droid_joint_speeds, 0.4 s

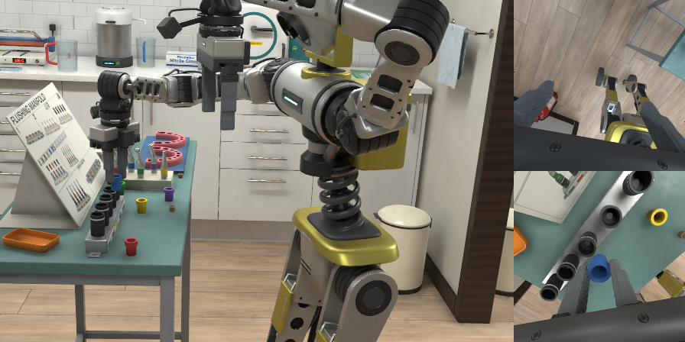R joints 71 47 -66 103 -101 102 104, 447 -219 132, 0 0 -100, -79 -61 0, 27. L joints -13 130 43 106 135 -99 40, 338 272 389, 0 0 -100, 0 -100 0, 110. Torso joints 473. Base. Camera 595 1270 626, -30 -91 -30, -95 30 5

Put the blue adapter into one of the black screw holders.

[-0.05, 0.26, 0.04, -0.14, 0.01, -0.08, -0.50, 1.00, 0.00, 0.00, 0.00, 0.00, 0.00, 0.00, 0.00, 0.00, 0.000, 0.000, 0.000, 0.000]
